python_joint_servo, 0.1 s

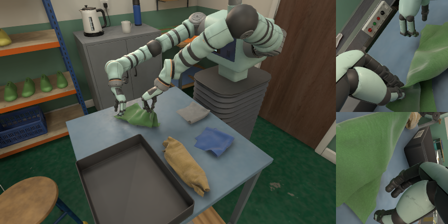R joints 77 22 -43 40 -111 70 75, 688 -49 39, 37 4 -93, -9 100 0, 32, tips 12 17 105, 17 61 105, 4 62 105. L joints 123 42 -126 100 73 -41 105, 580 82 91, 0 0 -100, -98 17 0, 0, tips 13 -31 105, 18 -41 105, 5 -40 105. Torso joints 202. Base. Camera 854 686 576, -41 -68 -60, -85 52 -1
right.servo_j([1.344, 0.380, -0.752, 0.691, -1.937, 1.228, 1.304])
right.gripper.move(0.032)
right.move_thumb(0.012, 0.017, 0.105)
right.move_index(0.017, 0.061, 0.105)
right.move_middle(0.004, 0.062, 0.105)
left.servo_j([2.142, 0.732, -2.201, 1.744, 1.269, -0.712, 1.840])
left.gripper.move(0.000)
left.move_thumb(0.013, -0.031, 0.105)
left.move_index(0.018, -0.041, 0.105)
left.move_middle(0.005, -0.040, 0.105)
torso.move(0.202)
base.move(0.000, 0.000, 0.000)

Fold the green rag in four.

right.servo_j([1.354, 0.375, -0.779, 0.691, -1.955, 1.234, 1.289])
right.move_index(0.017, 0.062, 0.106)
right.move_middle(0.004, 0.061, 0.106)
left.move_thumb(0.016, -0.064, 0.088)
left.move_index(0.015, -0.021, 0.094)
left.move_middle(0.004, -0.031, 0.100)
